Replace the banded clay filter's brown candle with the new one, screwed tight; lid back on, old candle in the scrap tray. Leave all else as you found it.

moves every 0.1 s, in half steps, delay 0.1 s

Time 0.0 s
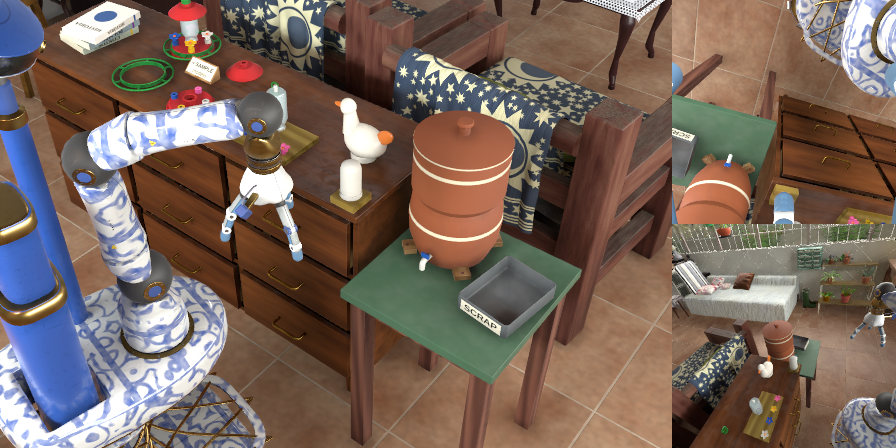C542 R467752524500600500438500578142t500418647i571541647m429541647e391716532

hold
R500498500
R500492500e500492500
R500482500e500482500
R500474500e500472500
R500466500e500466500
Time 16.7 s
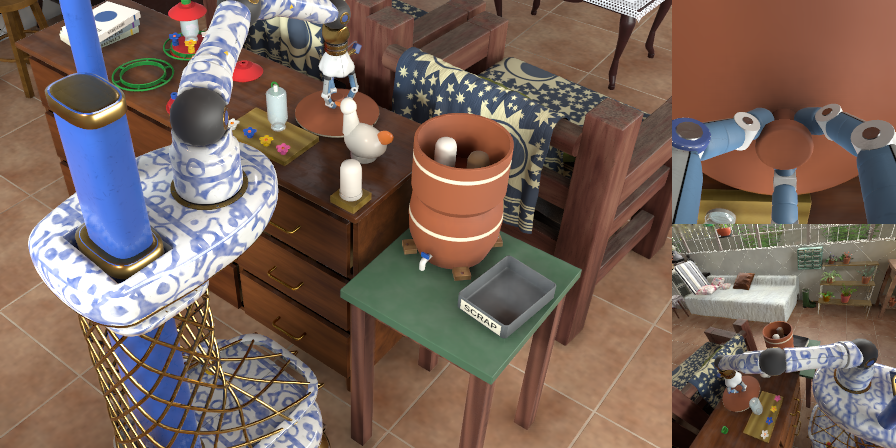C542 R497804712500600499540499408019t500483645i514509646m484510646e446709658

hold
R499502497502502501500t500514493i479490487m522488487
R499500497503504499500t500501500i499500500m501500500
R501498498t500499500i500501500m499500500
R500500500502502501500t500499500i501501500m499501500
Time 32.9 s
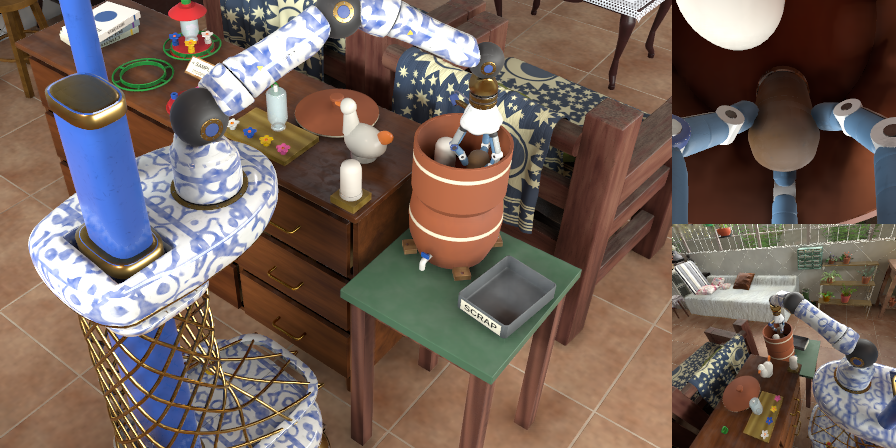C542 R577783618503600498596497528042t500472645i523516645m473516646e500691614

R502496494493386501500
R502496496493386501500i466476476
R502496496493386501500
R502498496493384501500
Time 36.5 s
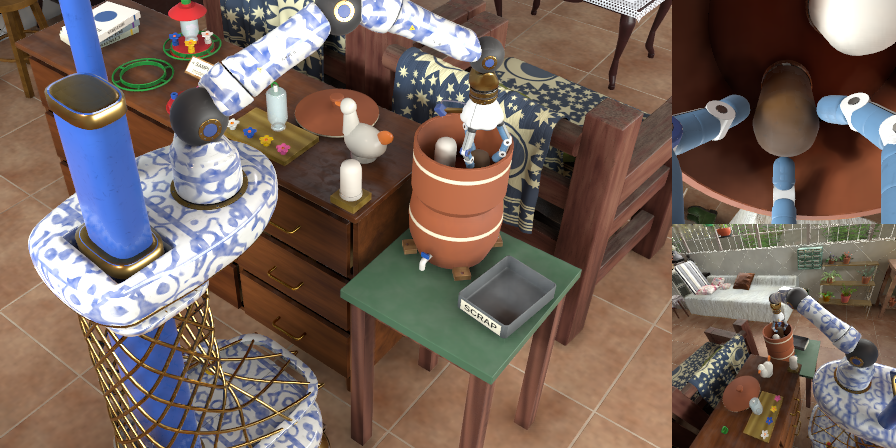C542 R577779617504600497578499562055t500464646i530517646m469518646e500688612

R500500500504614495500
R500498500504614495500e493514525
R501500498506616496500
R500500500506614496500
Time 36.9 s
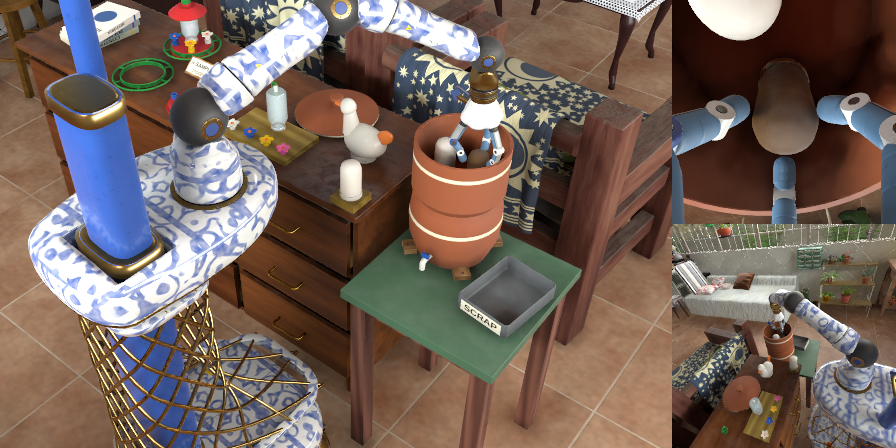C542 R577780617504600497599496485055t500464646i530517646m469518646e498691616

R500500500506614496500
R500500500503614497500
R500500500503614497500
R500498500504616495500e493516521
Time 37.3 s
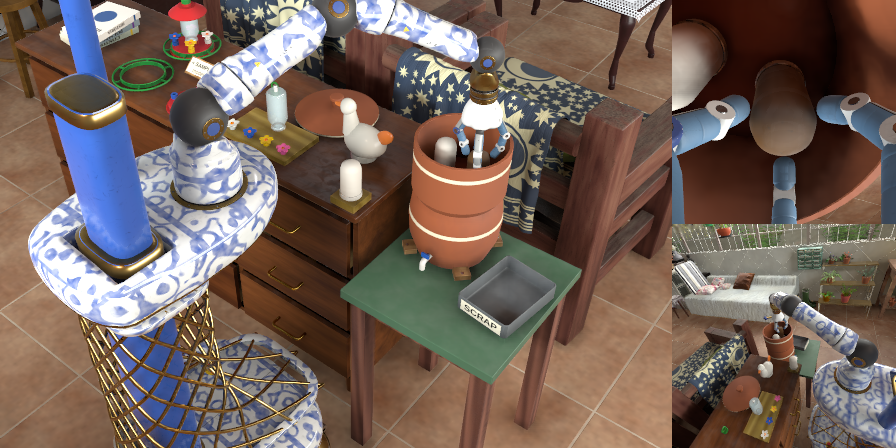C542 R577780617503600497565495424055t500464646i530517646m469518646e498693619

R498500499504616495500
R498500499506614496500
R500500500506614496500
R500502500504614495500
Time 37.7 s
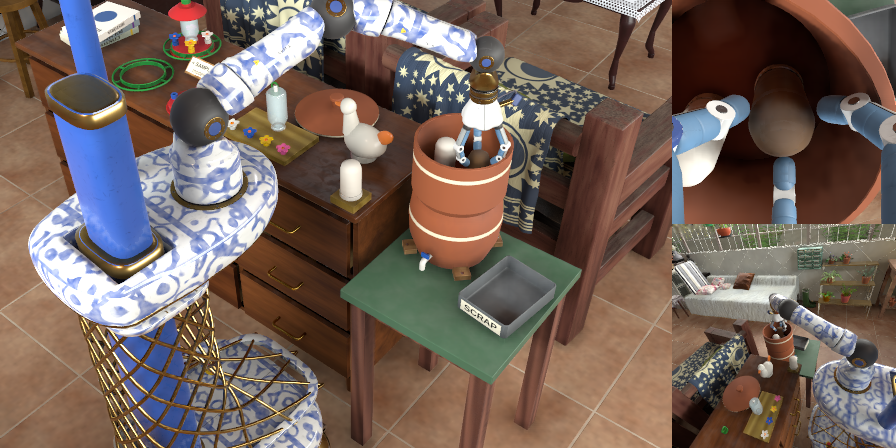C542 R577779617504600498488498401055t500464646i530517646m469518646e497696622

R500504500503614497500e497522516
R500504500504616495500
R500504500504610495500
R500510500503584497500
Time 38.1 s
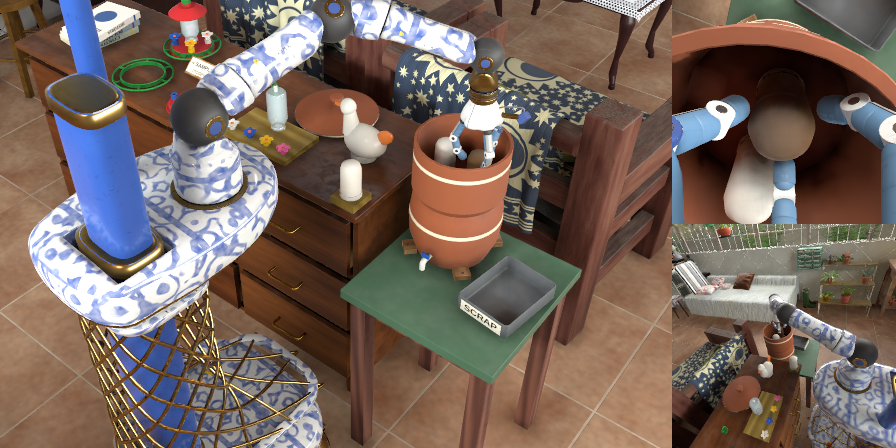C542 R577780617504600497414502450055t500464646i530517646m469518646e496700626

R501514498503556499500
R500512500503528499500
hold
R498500499500500500500
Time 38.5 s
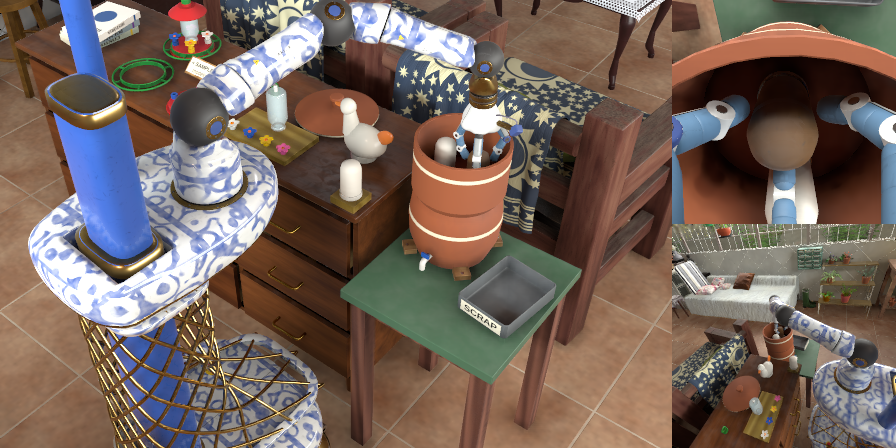C542 R577783617504600498404503474055t500464646i530517646m469518646e496702627

hold
Rt500502500i498499500m502499500
Rt500504500i496498500m504498500
R500498500500498500500t500504500
R500498500500496500500t500504500i496498500m504498500
R500498500500494500500t500499500i496498500m499500500
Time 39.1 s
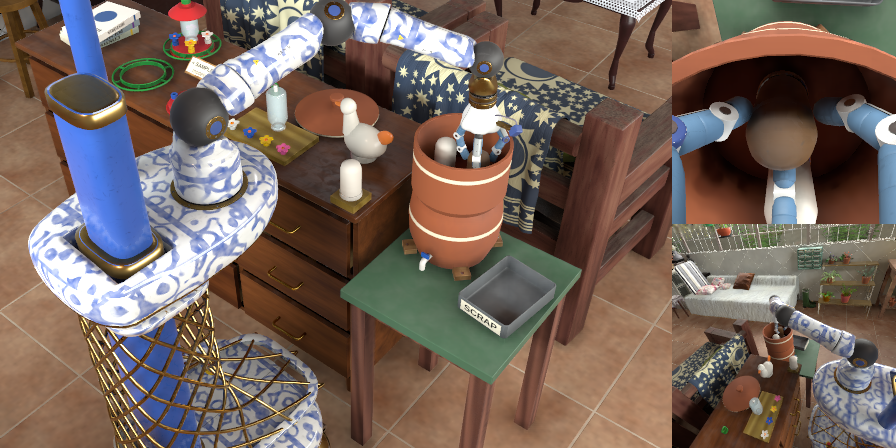C542 R577782617504600497404503473048t500467647i527516646m472517646e496702627

R500500500499482502500i496498500
R500500500497464501500t500507498i493496497m509495497e500500500
R499500502497432501500t500521493i478487489m525486489
R499498502497402503500t500531486i466479477m536479478
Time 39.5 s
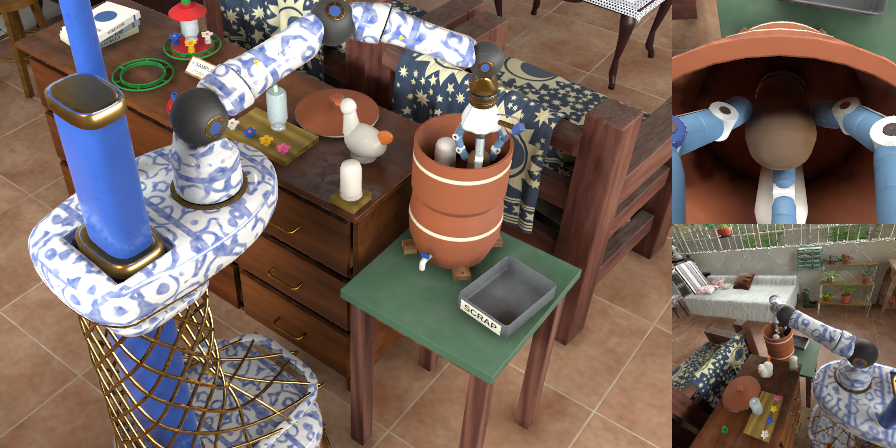C542 R577782617504600497408502460046t500467646i524515646m472516646e496702626

R500498500496388505500t500533484i463477473m537478475e502488490
R500498500494386504500
R498496499494386504500
R498496499494384504500t500531484
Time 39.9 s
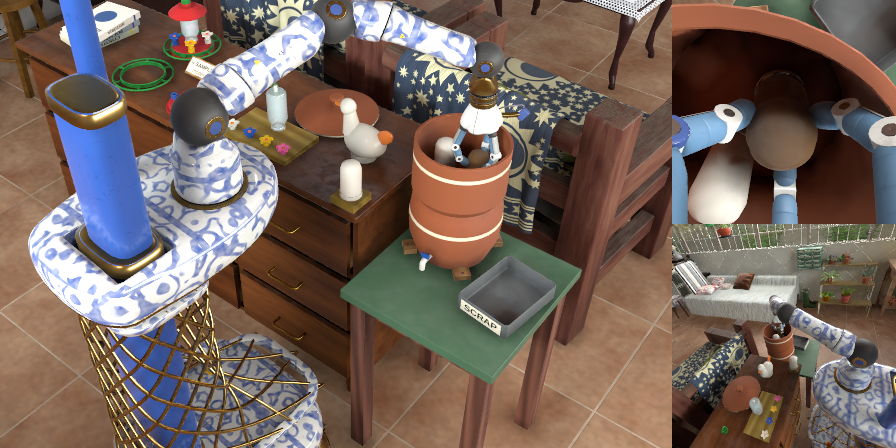C542 R578783617504600497469499405042t500470646i523515646m475516646e497698624

R498496499494384504500
R496496498494384504500
R496496498494386504500e504486486
R497496497494386504500
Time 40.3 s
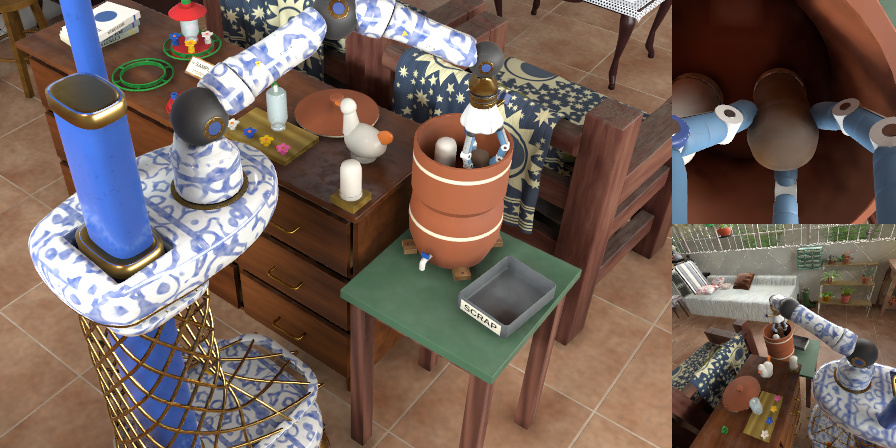C542 R578782617504600498549496413042t500471645i523516646m475516646e498695620

R497496497492386503500
R498496495492384503500t500529486i464476474m537476474
R498496495492384503500
R500496496492386503500e504490485
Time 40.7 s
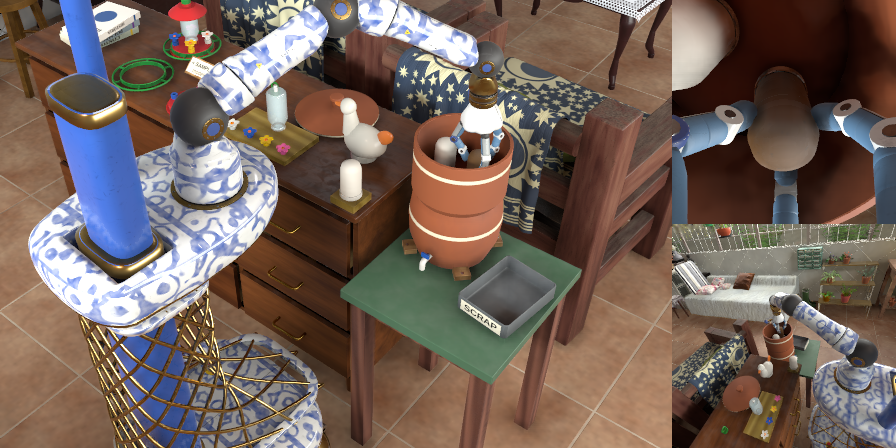C542 R578782618504600498597496477042t500471645i523516646m475516646e499692616

R500496496492386503500
R500496496492386503500
R501496494493384501500
R501496494493384501500
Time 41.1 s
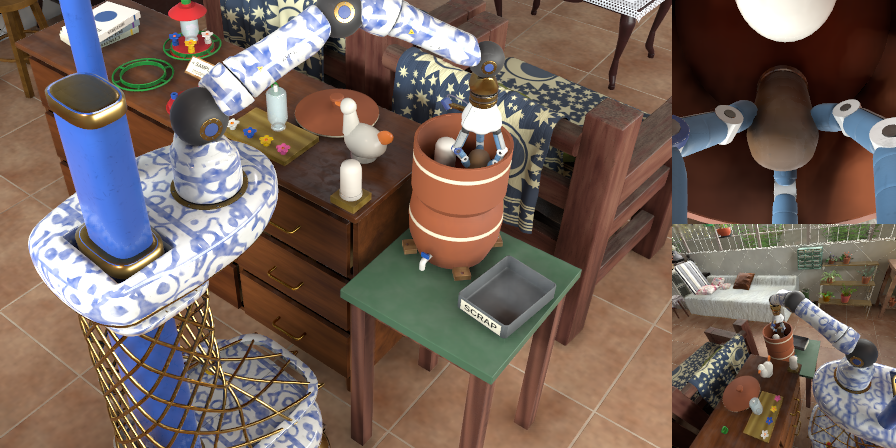C542 R577782618503600498583498556042t500471645i522516645m474516647e500690612

R501496494493386501500i466476476m538477473e503490484
R502496494493386501500
R502496494493384501500
R504498495493384501500
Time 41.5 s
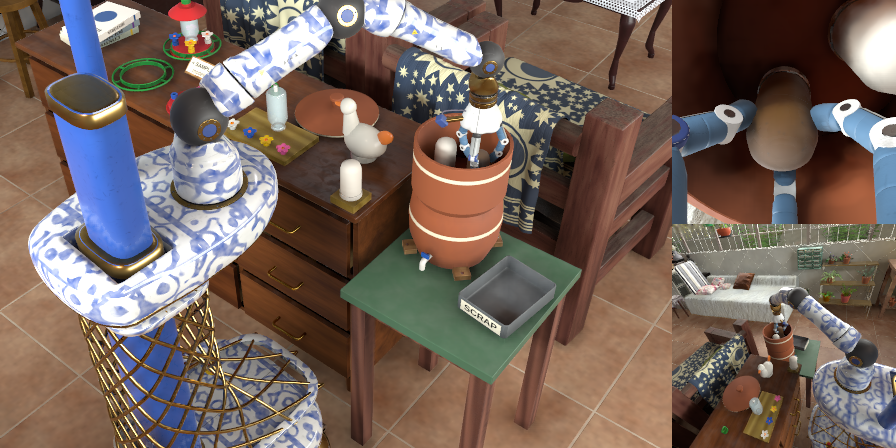C542 R577782617503600498526501597042t500470645i523516645m474516646e501688608

R503498497495386502500
R503496497496386500500
R504496495496386500500
R503496497494384499500e503494484
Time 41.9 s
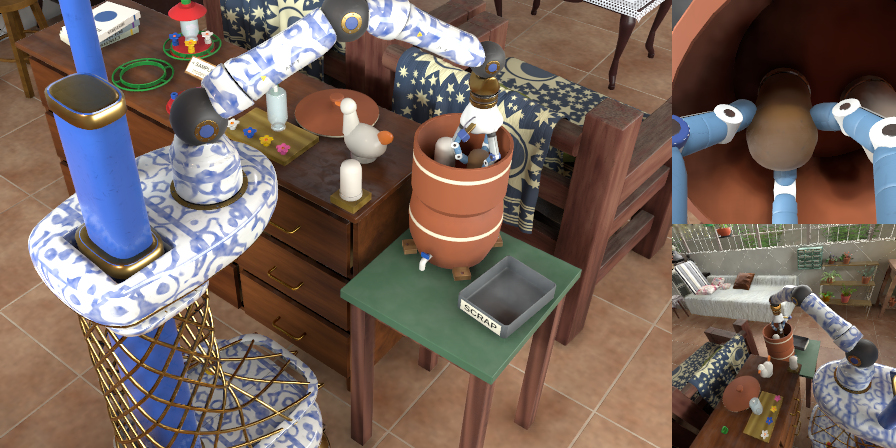C542 R577782617503600498438503578042t500470645i523515645m475516646e503687601

R503496497494384499500
R503496499496390500500
R503494497497416501500
R503492499498444499500
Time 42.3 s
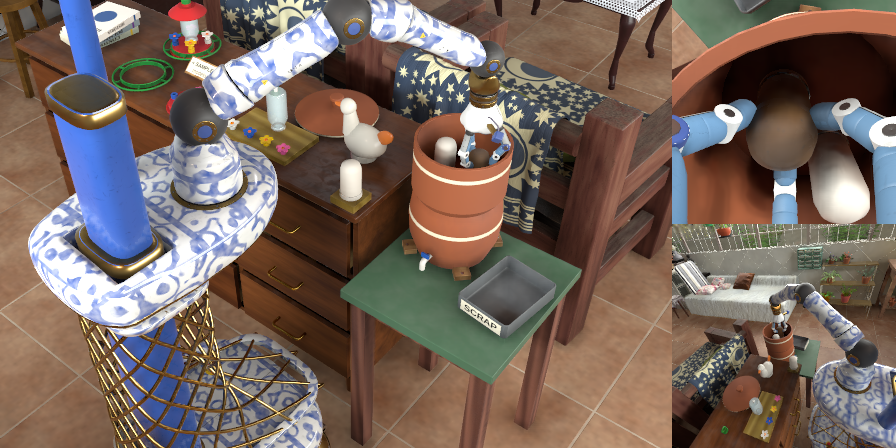C542 R577782617503600497401503510042t500470646i523515645m475516646e504687598

R503492499498472499500
hold
R500500500
hold
